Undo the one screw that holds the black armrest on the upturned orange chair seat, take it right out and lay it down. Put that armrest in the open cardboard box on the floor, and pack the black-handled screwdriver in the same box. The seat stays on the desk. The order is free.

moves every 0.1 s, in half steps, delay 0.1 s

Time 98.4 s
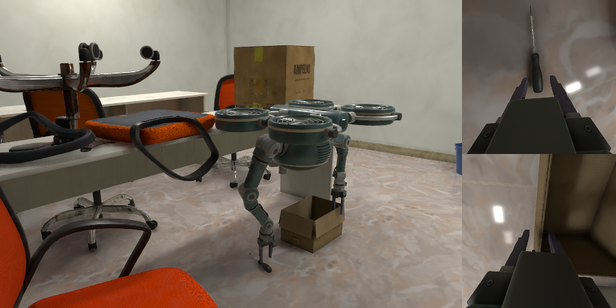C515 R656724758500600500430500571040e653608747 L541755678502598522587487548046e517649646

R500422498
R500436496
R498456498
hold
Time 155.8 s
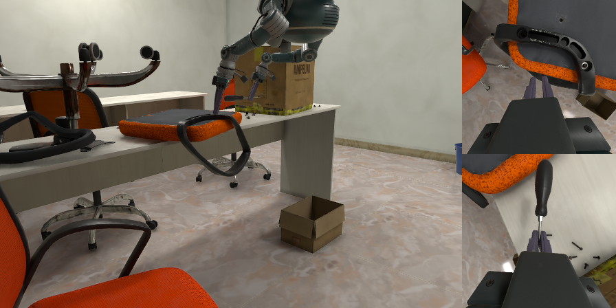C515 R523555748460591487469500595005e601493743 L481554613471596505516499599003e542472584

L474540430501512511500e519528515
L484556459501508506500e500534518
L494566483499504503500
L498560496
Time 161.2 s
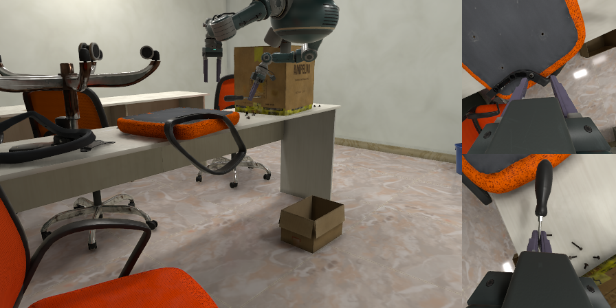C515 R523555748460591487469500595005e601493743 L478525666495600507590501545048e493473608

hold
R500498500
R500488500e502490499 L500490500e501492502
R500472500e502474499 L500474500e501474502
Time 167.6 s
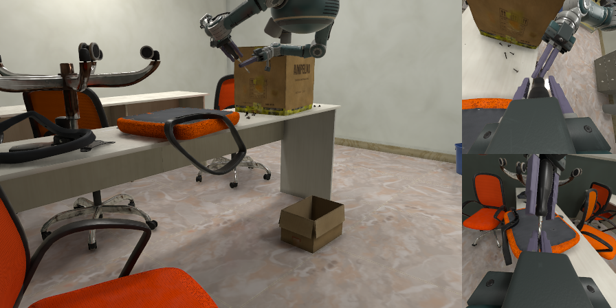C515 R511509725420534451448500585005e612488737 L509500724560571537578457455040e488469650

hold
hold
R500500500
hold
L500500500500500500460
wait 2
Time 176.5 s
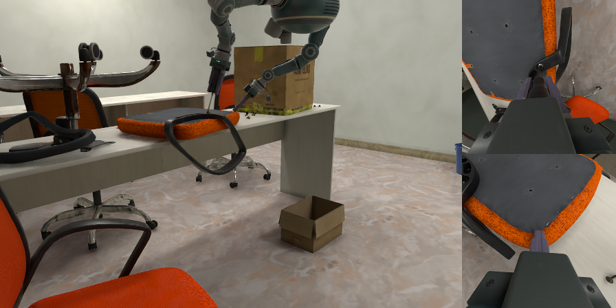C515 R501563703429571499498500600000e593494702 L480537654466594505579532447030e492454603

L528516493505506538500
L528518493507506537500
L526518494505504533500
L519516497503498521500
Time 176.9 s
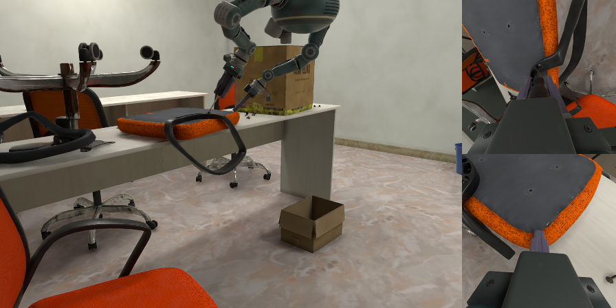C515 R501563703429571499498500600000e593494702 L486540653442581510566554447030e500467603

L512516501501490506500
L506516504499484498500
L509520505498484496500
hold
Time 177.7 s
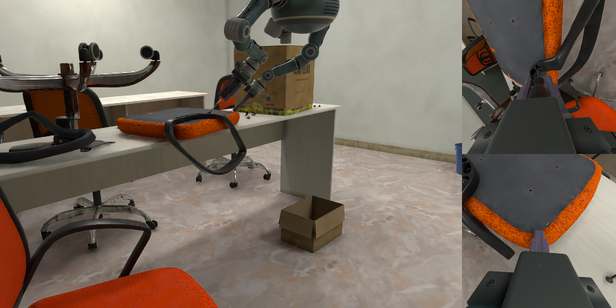C515 R501563703429571499498500600000e593495702 L489542653433574507565563457030e506475604

hold
L504516507491488491500
L504516513492476488500
L503516519492468488500
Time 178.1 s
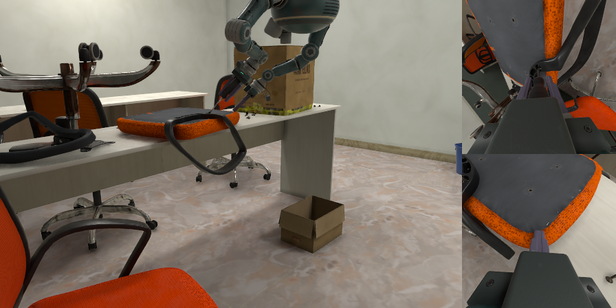C515 R501563703429571499498499600000e593495702 L489542654433574503567562460030e506477606

L502516521492460488500
L501518524495456489500e514548560
L501518524495456489500
L499518525495456489500
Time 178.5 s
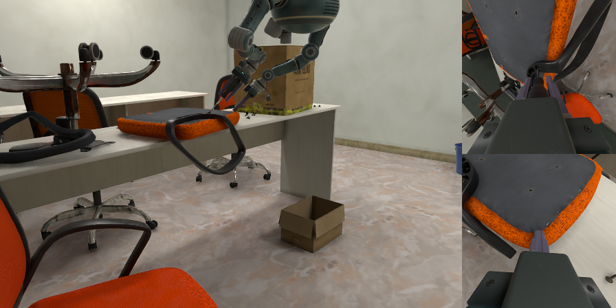C515 R501563703429571499498499600000e593494702 L489542657435575489575562475030e509484614

L498518523496458488500
L495516522497460486500
L493514521498462483500
L490512521498462483500
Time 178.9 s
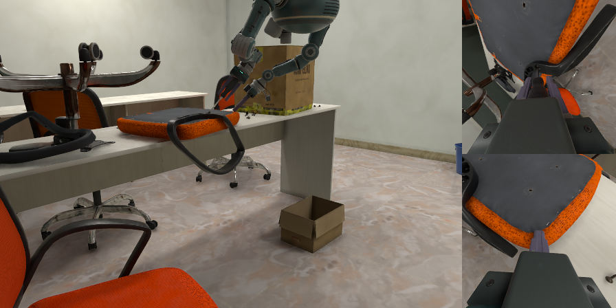C515 R501563703429571499498499600000e593494702 L488542661440575474579561493031e512489623

L486512522500462482500e520522550
L485510523503462483500e553534549
L485510519503462483500e566534552
L485510514503464483500e555524558
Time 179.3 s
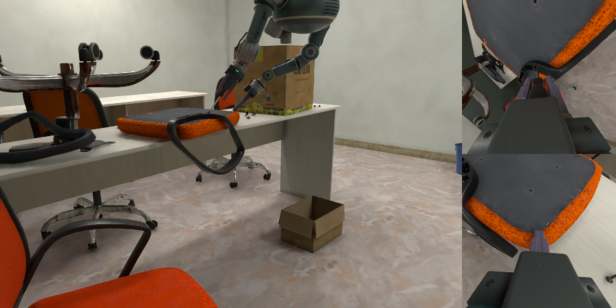C515 R501563703429571499498500600000e593495702 L486541664449577462581558511031e520495631

L484510512505466484500e537512557
L488512508505476487500e519506542
hold
L498512501504492489500
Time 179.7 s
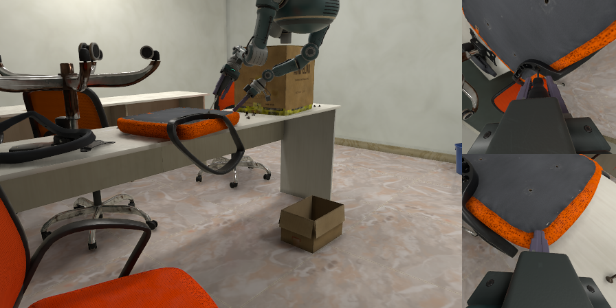C515 R501563703429571499498500600000e593494702 L484541666456579457580556521031e525496638

hold
hold
L491512504504480489500e503500532
L485510510504466489500e505498555
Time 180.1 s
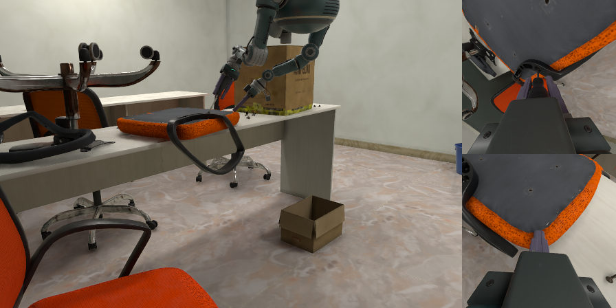C515 R501563703429571499498500600000e593494702 L484541666458579456580555523031e526497639

L480510510505458488500e501496566
L481508507506458490500e493490562
L481508507507460492500e485486554
L482508504505460493500e478484551
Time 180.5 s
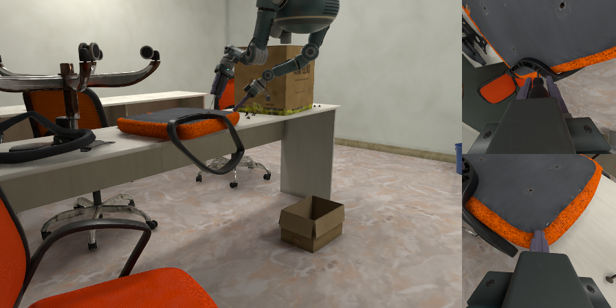C515 R501563703429571499498500600000e593494702 L480541668471581448573554542031e526495651

L479506503507458492500e474482546
L480506501507458492500
L479506499508458494500
L481504498506460495500
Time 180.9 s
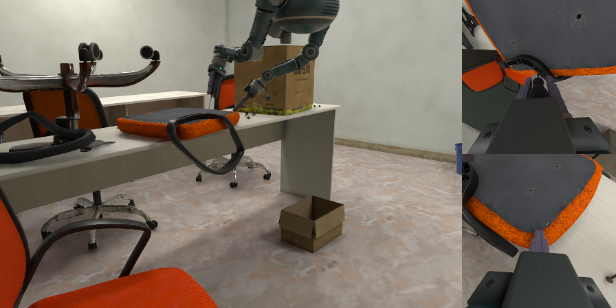C515 R501563703430571499498500600000e593495702 L476540669485582445562551559031e520492659

L482504495507458496500
L484504495507460496500
L488504495507472496500
hold
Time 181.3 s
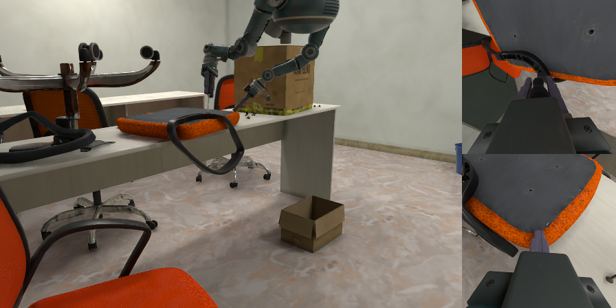C515 R501563703430571499498500600000e593495702 L473540669498583445549549572031e514487663

R500522500
L501506497
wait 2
L500490496505496497500e512500507
L500478491512496496500e528504515
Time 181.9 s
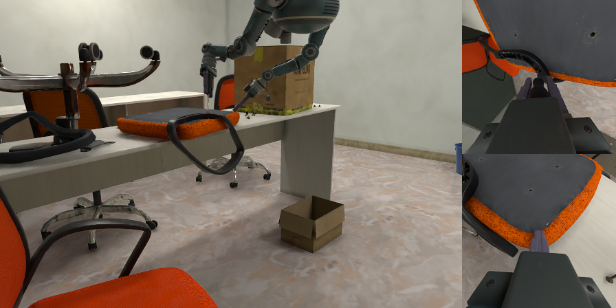C515 R501563703429571499498500600000e593495702 L473540669498583445548549573031e515487664

L499478485522498496500e536512505
L497484475529502499500e536520487
L496490469533506499500e532522475
L496490469536506500500e528518475
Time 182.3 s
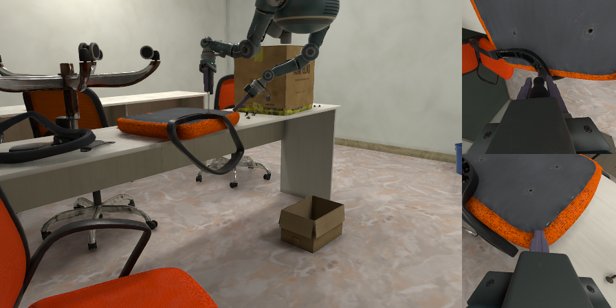C515 R501563703429571499498500600000e593494702 L474536665500591459549536580030e522491662

L495490467538506499500e522514480
L497488466536506500500e518508491
L497488470533506499500e512504501
L498490474531506500500e504496512
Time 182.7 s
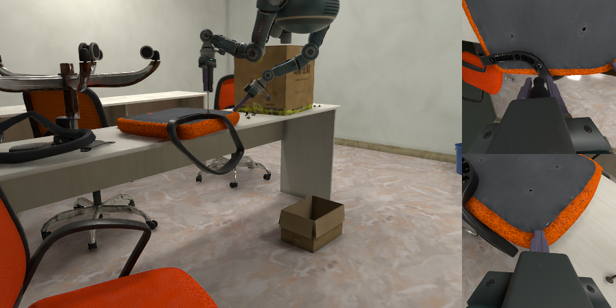C515 R501563703429571499498500600000e593494702 L474534659500599484552514584030e526493660

L497492479524506499500e499494516
L497494484516504501500e496492515
L498496492507502501500e495496509
hold
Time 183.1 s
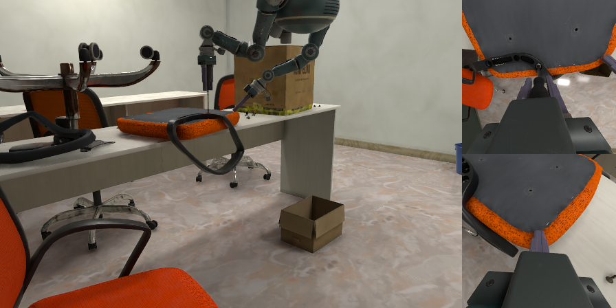C515 R501563703429571499498500600000e593494702 L473533655499600499555501583030e526491663

hold
hold
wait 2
L496498497
L494498496
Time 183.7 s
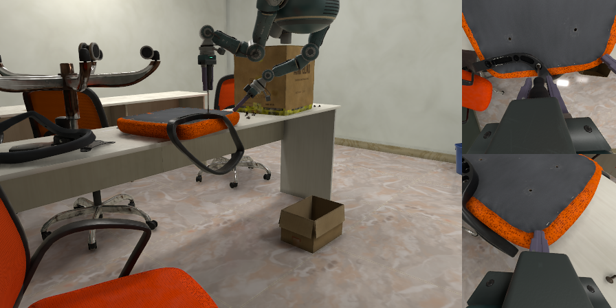C515 R501563703429571499498500600000e593495702 L474533655499600500555501583030e526492663

hold
hold
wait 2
L499500498500506500500
L499500498500544500500e499500498
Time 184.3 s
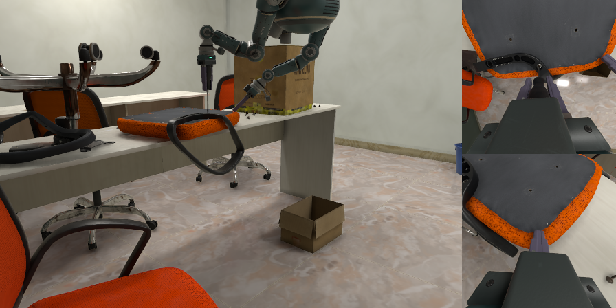C515 R501563703429571499498500600000e593495702 L473533655499600500555501583030e525492662

L496500497499584498500e499500498
L496498497500608500500e497498499
L496498497500614500500e500500500
L499498498498614501500e500500500
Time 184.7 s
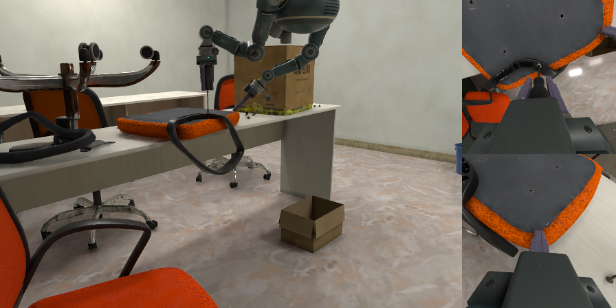C515 R501563703429571499498500600000e593494702 L473533655500600500591500541030e525491662

L497498499498614501500e500500500
L497498499500614500500e500500500
L496500497500608500500e498500501
L496500497500572500500
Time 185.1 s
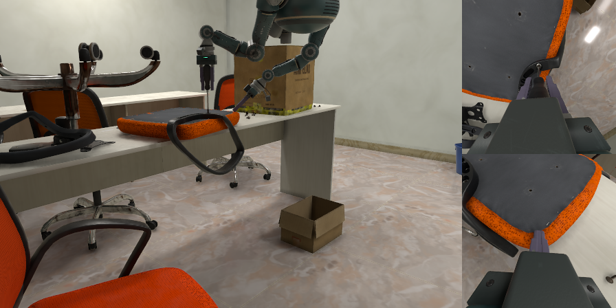C515 R501563703429571499498500600000e593494702 L473533655500600500594500465030e525492662

hold
L497498499500506500500
hold
hold
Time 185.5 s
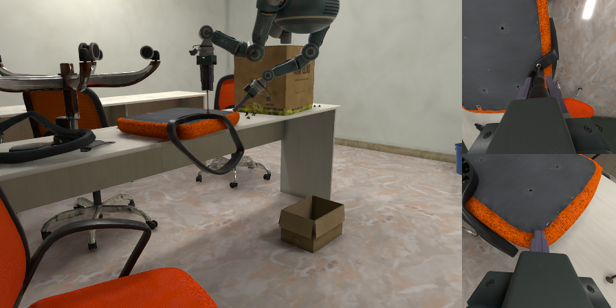C515 R501563703429571499498500600000e593495702 L473533655500600500583500445030e525492662

L499502498
L499506498
L499508498
L497506499
L496504497
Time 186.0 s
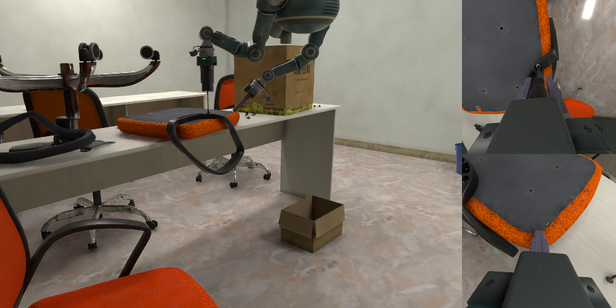C515 R501563703429571499498500600000e593495702 L473535654500600500583500445030e525492661

L496502496
hold
L495502494
L493498495
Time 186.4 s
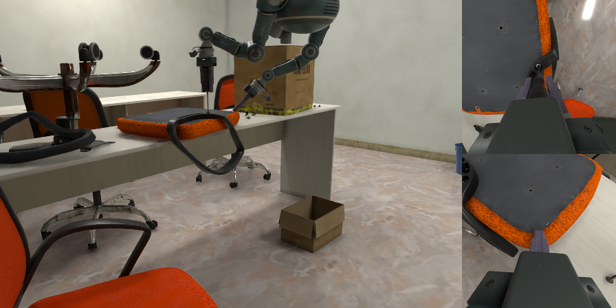C515 R501563703429571499498500600000e593495702 L473535654500600500583500445030e525492661

L492498493
hold
L495500494
hold
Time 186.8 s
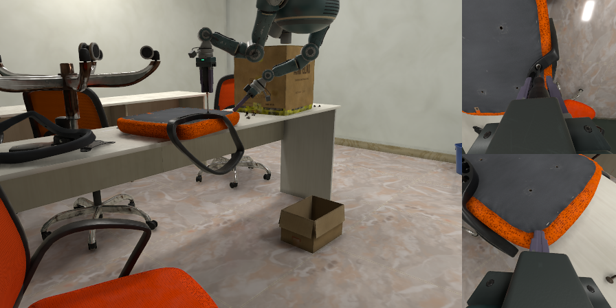C515 R501563703429571499498500600000e593495702 L473536654501600502583500445030e524492661

hold
L496500497495486503500
L497502499495468503500
L497502499496430502500e506484535
L496502497499398503500
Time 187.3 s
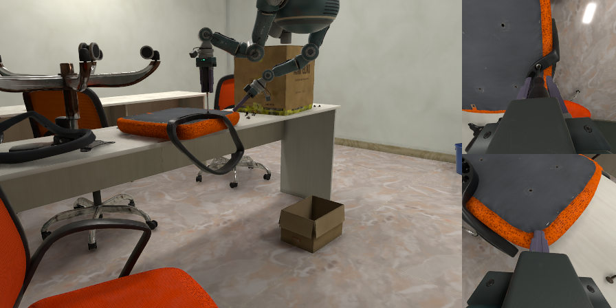C515 R501563703429571499498500600000e593494702 L473536654501600500590499456030e525491664

L496502497499378503500
L496502497499374503500e499482534
L496502497499372503500e499490521
L494502496499374503500e502496508
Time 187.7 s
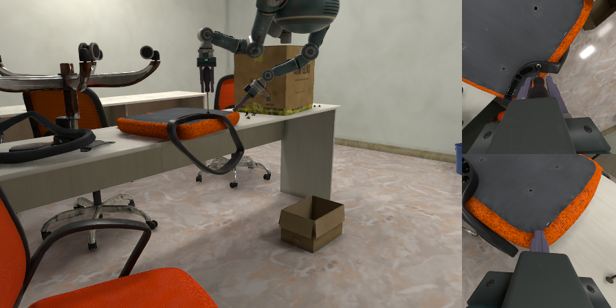C515 R501563703429571499498500600000e593495702 L473536654501600500594499535030e524487671

L494502496497374504500e503500501
L494502496497374504500e504500498
L496502496497374504500e504502500
L496502496497372504500e504500500
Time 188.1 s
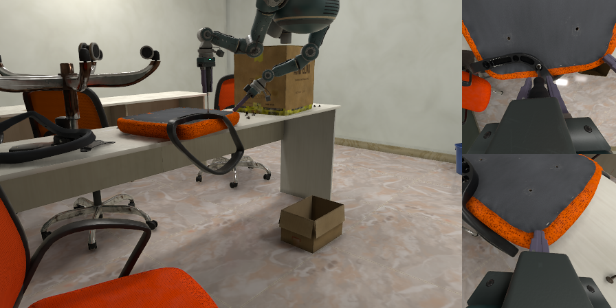C515 R501563703429571499498500600000e593494702 L473536655501600501536499593030e524487671

L496502496497372504500e504500503
L495502494497372504500e504500503
L495502494496374502500e504502498
L495502494496374502500e504502498
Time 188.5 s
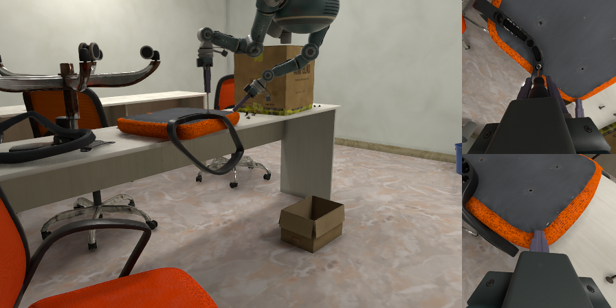C515 R501563703429571499498500600000e593495702 L473535655501600501454499589030e524487671

L495502494496374502500e504500500
L496502493496374502500e505500502
L496502493496374502500e505500502
L497502495496372502500e506504499
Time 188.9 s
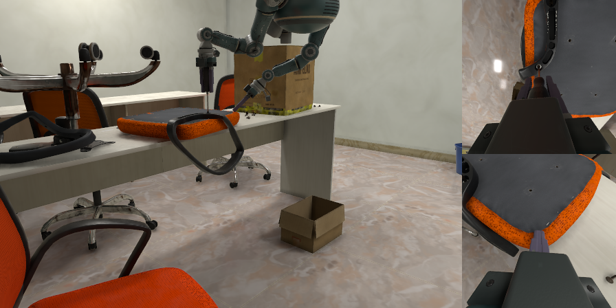C515 R501563703429571499498500600000e593494702 L473535655501600502403500524030e524486671

L497502495496372500500e504504500
L497502495496372500500e504502500
L497502495496374500500e504498503
L499502494496380502500e504502498
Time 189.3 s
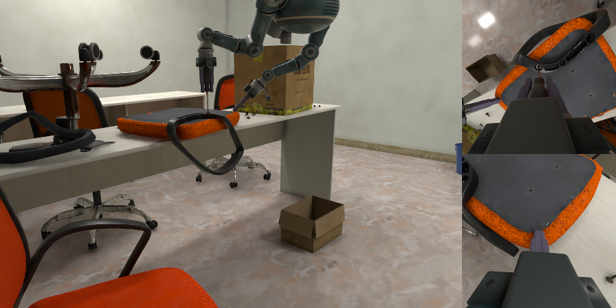C515 R501563703429571499498500600000e593494702 L473535655500600501418501443030e524486671

L499502494496420502500
hold
hold
hold
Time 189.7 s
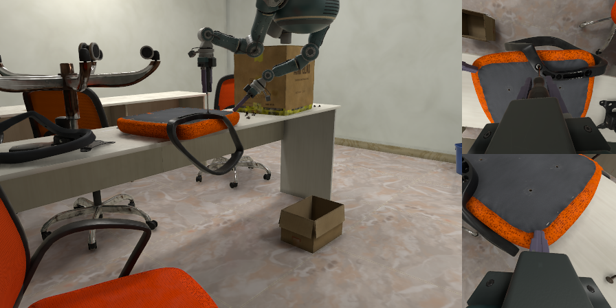C515 R501563703429571499498500600000e593495702 L473535654500600501451501413030e524487671

L496494497497524499500
L496486500497556499500e497512477
L496486500497592499500
L497492499500614500500
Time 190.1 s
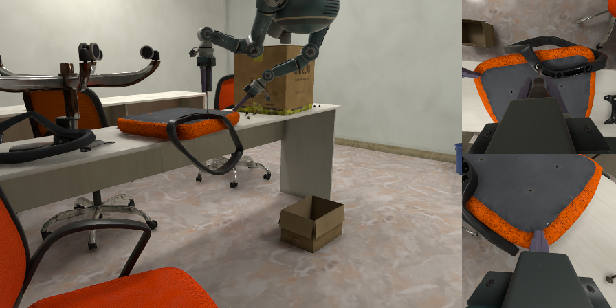C515 R501563703429571499498500600000e593494702 L472534654500600499432499427030e524489667

L498498501502626499500
L500498500500628500500e501516470
L499498498500630500500e501506488
L499498498500630500500e500500500
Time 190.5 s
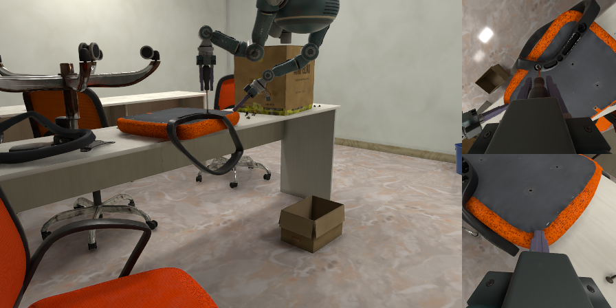C515 R501563703429571499498500600000e593495702 L473534655499600499400499503030e525492662

L497498499500628500500e498498501
L499498498500628500500e500500500
L498498496499630498500e500500500
L498500496497630499500e500500500
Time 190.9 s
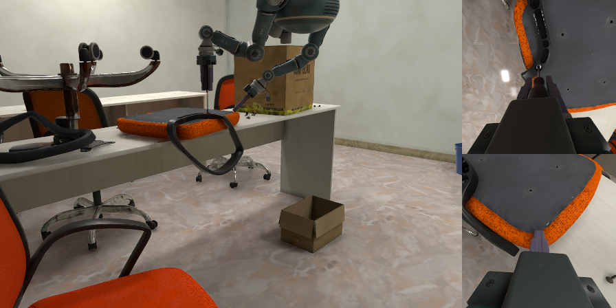C515 R501563703429571499498500600000e593494702 L473533654500600500439500580030e525492661

L496500497498630501500e501500502
L496498497500630500500e501500502
L498498496500630500500e498500501
L496498497500630500500e500500500
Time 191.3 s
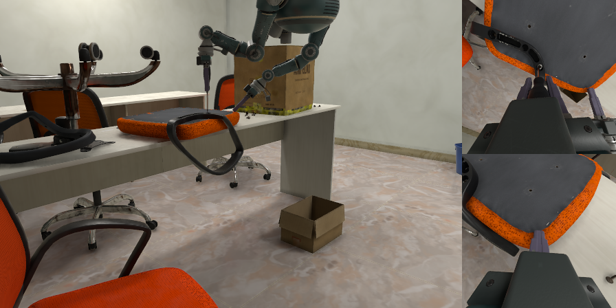C515 R501563703429571499498500600000e593494702 L473534654500600500523500597030e525492662

L497498499498630501500e500500500
L496498497498630501500e500500500
L496498497498630501500e500500500
L496498497500628500500e497500499
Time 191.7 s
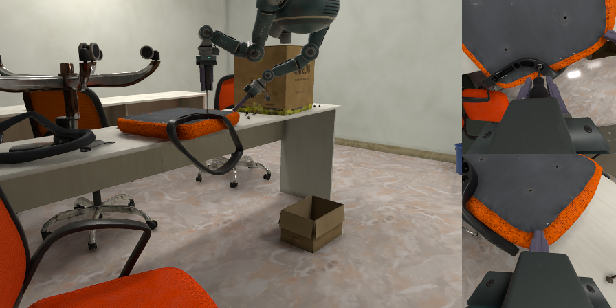C515 R501563703429571499498500600000e593494702 L473534654500600500590501543030e525492662

L497498499500628500500e497500499
L497500499500626500500e499500498
L498502501498602501500e503502496
L499504503498574501500
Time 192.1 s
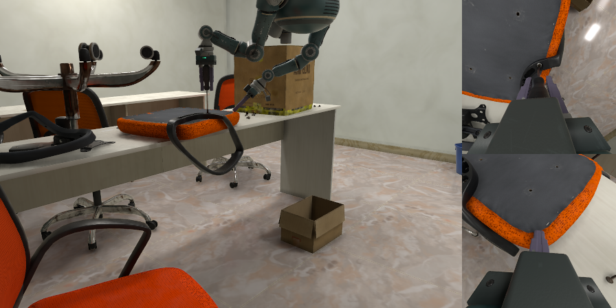C515 R501563703429571499498500600000e593494702 L473534654500600500592500460030e524492661

L499504503500540500500
L497502499
L496502496
L494500492
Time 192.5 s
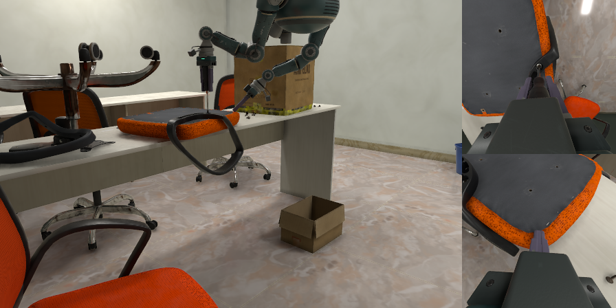C515 R501563703429571499498500600000e593494702 L473535654500600500579500439030e525493659

L493500490
L492500493
hold
hold
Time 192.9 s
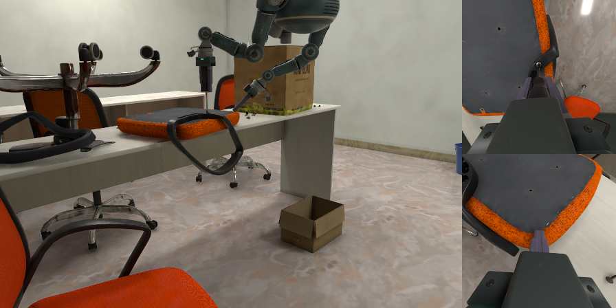C515 R501563703429571499498500600000e593494702 L472535653500600500579500439030e524493659

hold
L500494500e502496513
L500490500e499494516
L501492502e500496513
L499498503
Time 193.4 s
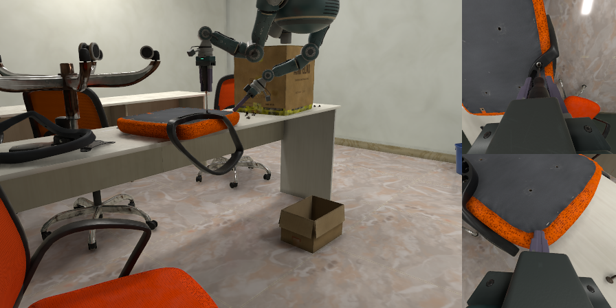C515 R501563703429571499498500600000e593495702 L472534653500600500579500439030e524492661

L499504503
L498504501
hold
L500500500
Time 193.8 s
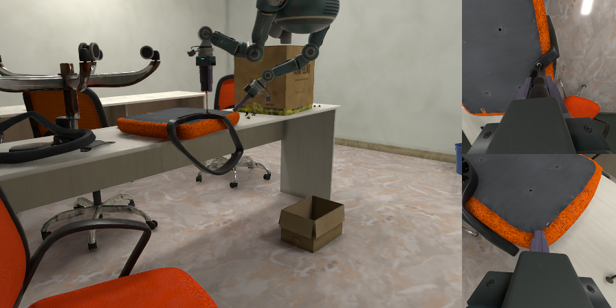C515 R501563703429571499498500600000e593495702 L472535654500600500579500439030e524492661

L501500502
L502500504
L502500504
L502500504
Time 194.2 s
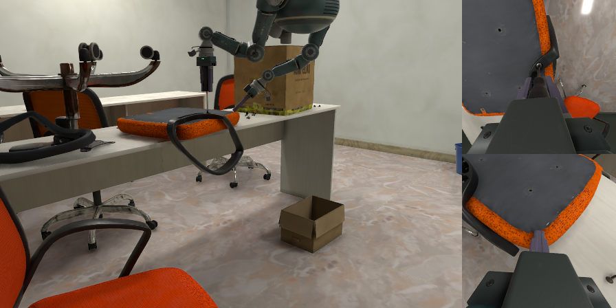C515 R501563703429571499498500600000e593495702 L473535654499600499579500439030e525492662

hold
L498500501
L498500501
hold
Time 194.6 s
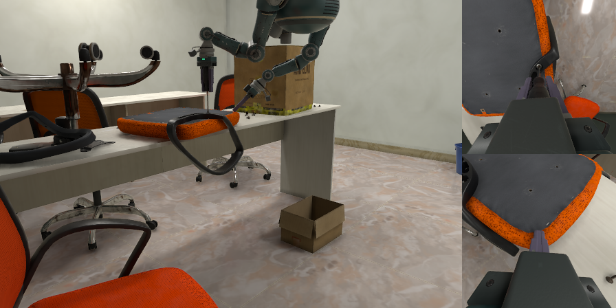C515 R501563703429571499498500600000e593495702 L473535655499600499579500439030e526492662

hold
L496500497502486499500
L495500494502468499500
L495500494500432500500
L496498496498400501500
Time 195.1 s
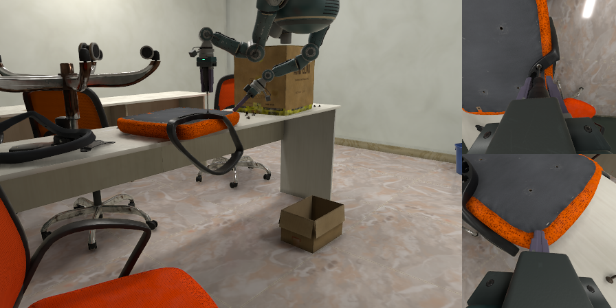C515 R501563703429571499498500600000e593495702 L473535654500600500587500451030e525491664

L496498496498378501500e497472548
L496498496499374503500
L496498497499374503500e498482528
L496498497499374503500e501496506
